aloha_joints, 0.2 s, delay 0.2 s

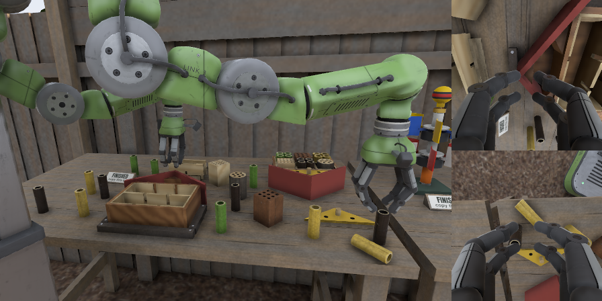R joints 42 -5 67 36 139 120 -17, 422 -505 123, 0 0 -100, -40 92 0, 22, tips 18 -19 147, 18 19 146, -18 19 146, -18 -19 146. L joints -20 -27 68 62 49 -137 95, 415 89 118, -5 7 -100, -91 -41 2, 18, tips 18 17 147, 18 -17 147, -18 -16 147, -18 17 147. Torso joints 801. Base. Camera -198 -526 404, 80 53 -29, 55 -84 -2
[-0.345, -0.467, 1.183, 1.089, 0.856, -2.392, 1.660, 0.14, 0.018, 0.017, 0.147, 0.018, -0.017, 0.147, -0.018, -0.016, 0.147, -0.018, 0.017, 0.147, 0.735, -0.090, 1.161, 0.634, 2.426, 2.103, -0.296, 0.17, 0.018, -0.019, 0.147, 0.018, 0.019, 0.146, -0.018, 0.019, 0.146, -0.018, -0.019, 0.146, 0.801, 0.000, 0.000, 0.000]

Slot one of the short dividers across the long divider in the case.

[-0.205, -0.089, 0.991, 0.858, 0.761, -2.301, 1.454, 0.14, 0.018, 0.017, 0.147, 0.018, -0.017, 0.147, -0.018, -0.016, 0.147, -0.018, 0.017, 0.147, 0.735, -0.090, 1.162, 0.634, 2.426, 2.104, -0.297, 0.18, 0.018, -0.019, 0.147, 0.018, 0.019, 0.147, -0.018, 0.019, 0.146, -0.018, -0.019, 0.146, 0.801, 0.000, 0.000, 0.000]
